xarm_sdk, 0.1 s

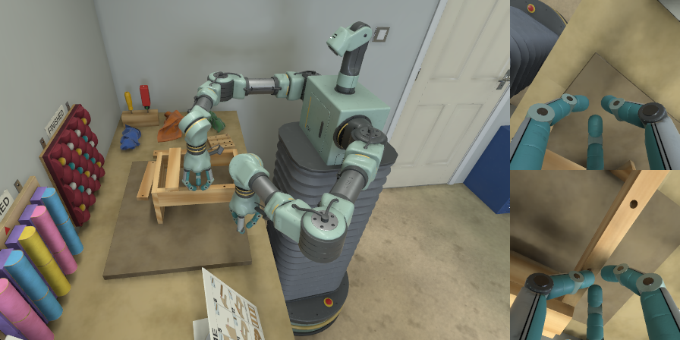R 523 47 204, 1 -1 -100, 8 100 0, 12, tips 0 -9 141, 14 8 146, -14 8 146. L 399 221 165, 0 0 -100, 44 90 0, 18, tips 0 17 147, 14 -9 147, -15 -8 147. Base. Camera 555 828 900, -22 -75 -63, -97 24 6
right.set_servo_cartesian([522.8, 46.8, 204.4, -179.8, 0.8, 175.3])
right.set_gripper_position(73)
right.move_thumb(0.0, -9.2, 141.5)
right.move_index(14.5, 8.3, 146.2)
right.move_middle(-14.2, 8.3, 146.4)
left.set_servo_cartesian([398.8, 220.6, 165.0, -179.8, -0.1, 154.2])
left.set_gripper_position(106)
left.move_thumb(0.0, 17.0, 146.6)
left.move_index(14.4, -8.6, 146.8)
left.move_middle(-14.9, -8.1, 146.6)
base.move(0.0, 0.0, 0.0)

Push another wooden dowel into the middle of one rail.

right.set_servo_cartesian([521.0, 49.2, 184.4, -180.0, 0.1, 175.5])
right.set_gripper_position(161)
right.move_thumb(0.0, -31.8, 152.4)
right.move_index(15.0, 8.8, 146.1)
right.move_middle(-14.3, 8.4, 146.4)
left.set_servo_cartesian([400.4, 221.4, 164.4, -179.6, -0.1, 154.2])
left.set_gripper_position(107)
left.move_thumb(0.0, 17.1, 146.5)
left.move_index(14.4, -8.7, 146.8)
left.move_middle(-15.1, -8.1, 146.6)
base.move(-0.1, 0.1, 0.0)
